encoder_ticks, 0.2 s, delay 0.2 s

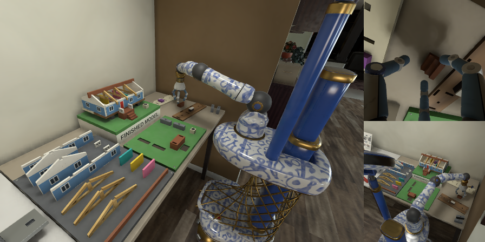R joints -1 73 -61 56 59 77 142, 628 -241 34, 0 -1 -100, -99 16 0, 66, tips 0 -40 147, 36 21 147, -36 20 147. Torso joints 511. Base. Camera 52 821 558, 39 -77 -51, -87 -48 7
2036,2876,1351,2688,2718,2925,3660,66,0,-40,147,36,21,147,-36,20,147,511,0,0,2048

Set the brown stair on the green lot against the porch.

2038,2894,1364,2693,2724,2901,3657,53,0,-37,146,31,18,146,-31,18,146,511,0,0,2048
